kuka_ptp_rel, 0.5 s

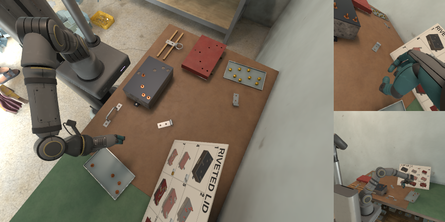R joints 32 30 -20 85 54 78 -103, 451 -227 106, 2 14 -99, 78 61 10, 6, tips 15 26 90, 15 53 92, 6 36 62. Torso joints 502. Base. Camera 675 -208 702, -19 29 -94, 85 52 -1

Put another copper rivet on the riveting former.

PTP_REL {A1 6.19, A2 15.12, A3 -0.44, A4 -14.12, A5 8.21, A6 -9.21, A7 5.14}
GRIP(6.4)
